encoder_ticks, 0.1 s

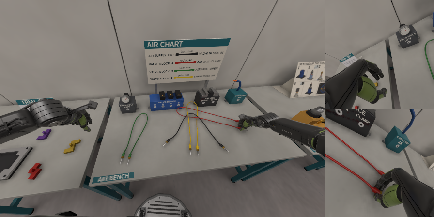R joints 76 59 -110 62 -103 27 -145, 564 -506 15, -4 1 -100, 96 -27 -4, 8, tips 15 35 124, 24 58 125, 6 58 125, -9 40 62, -21 39 57. L joints 92 86 -95 133 52 -80 81, 395 376 206, -1 0 -100, -86 -50 1, 27, tips 15 -26 124, 23 -68 125, 6 -68 125, -10 -40 66, -21 -39 60. Torso joints 457. Base. Camera 104 4 629, 71 4 -70, 5 -100 0
2914,2717,795,2749,877,2350,394,8,15,35,124,24,58,125,6,58,125,-9,40,62,-21,39,57,3092,3029,970,3557,2637,1133,2966,27,15,-26,124,23,-68,125,6,-68,125,-10,-40,66,-21,-39,60,457,0,0,2048

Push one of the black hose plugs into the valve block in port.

2919,2721,793,2758,866,2354,403,0,18,62,112,21,46,120,6,44,118,-9,40,60,-20,40,54,3092,3029,970,3558,2638,1132,2966,27,15,-25,124,23,-68,125,6,-68,125,-10,-40,66,-21,-39,60,457,0,0,2048
